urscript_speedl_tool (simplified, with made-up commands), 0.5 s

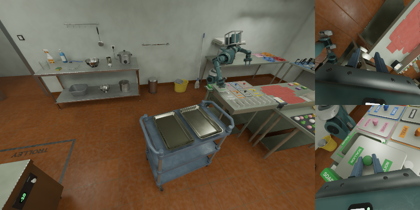R 908 889 1483, 48 64 60, 78 -1 -62, 27. L 1550 808 2047, 24 93 -28, 60 -37 -71, 42. Base. Camera 1882, 2 64 76, 100 -3 0

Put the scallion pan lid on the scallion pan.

right: speedl(in_tool([0.068, -0.055, 0.171, -0.01, -0.04, -0.02]), a=5)
right: rq_move(253)
left: speedl(in_tool([0.000, 0.000, 0.000, 0.00, 0.00, 0.00]), a=5)
left: rq_move(157)
set_base([0.000, 0.000, 0.000])
